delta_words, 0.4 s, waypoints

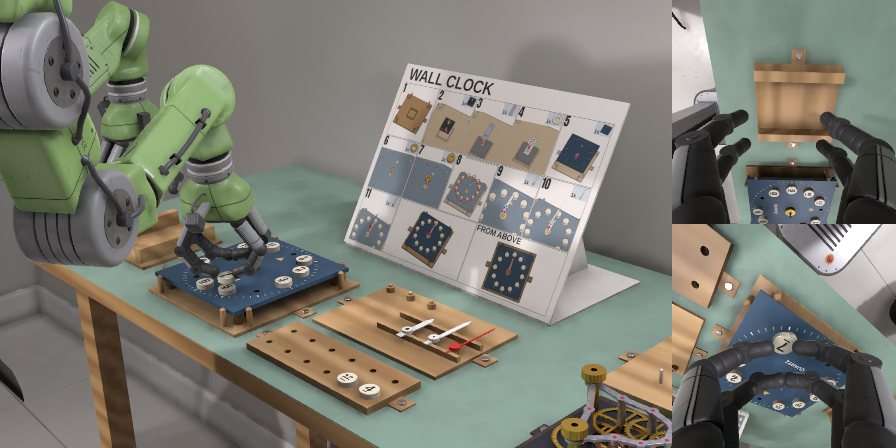R -177 532 1269, 5 98 18, -98 1 21, 17, tips 18 -17 132, 18 16 131, -18 7 128, -18 -6 127. L -340 494 1521, 0 100 0, 76 0 65, 80, tips 18 48 147, 18 -48 147, -18 -48 146, -18 48 146. Base. Camera 588, -2 35 94, 100 6 0

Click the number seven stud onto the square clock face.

R left 49 down 2 away 69 tipleft 1 close 15t500504498i500495498m500503502r500497501 L away 1 tipaway 0 open 1t500500500i500500500m500500500r500500500 B500500500
